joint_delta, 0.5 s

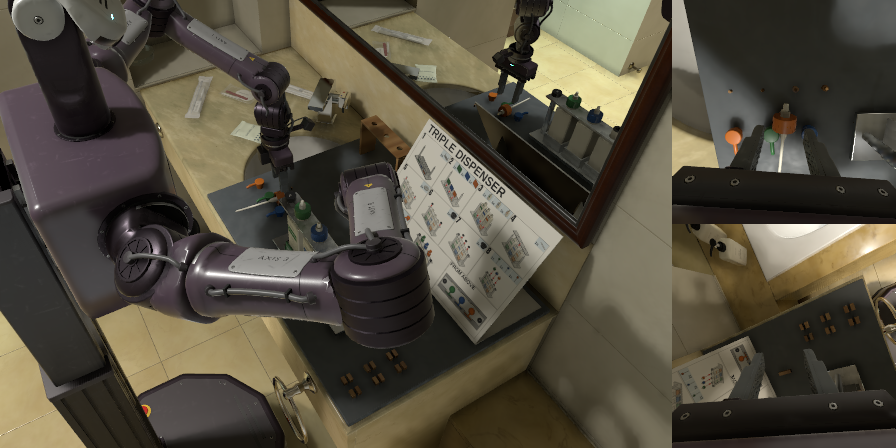R joints 126 50 -134 125 -71 -7 88, 440 -273 230, 24 -20 -95, -90 31 -29, 46. L joints 94 53 -121 102 -61 -4 -49, 451 272 91, 2 0 -100, -12 -99 0, 46. Torso joints 786. Base. Camera 31 -716 1080, 35 58 -73, 87 -50 1

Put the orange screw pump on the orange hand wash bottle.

R500498501500499501502500 L491491506437496589445508 B500500500
